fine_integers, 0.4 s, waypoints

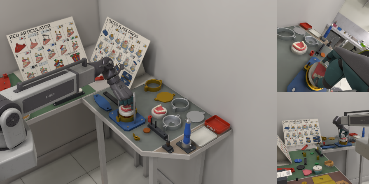R 646 53 929, 15 1 -99, 13 -99 1, 29, tips 15 11 123, 16 77 123, 7 32 69, -8 29 64, -17 31 56. Base. Camera -122 -1188 2029, 45 68 -57, 83 -56 -1
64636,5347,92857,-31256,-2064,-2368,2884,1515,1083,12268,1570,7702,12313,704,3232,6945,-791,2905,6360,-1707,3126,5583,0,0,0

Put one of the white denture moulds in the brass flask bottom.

64444,5332,91900,-31120,-2472,-2814,1360,1638,3276,11840,1805,5210,11898,701,3230,6931,-815,2935,6226,-1658,3127,5663,14,3,0
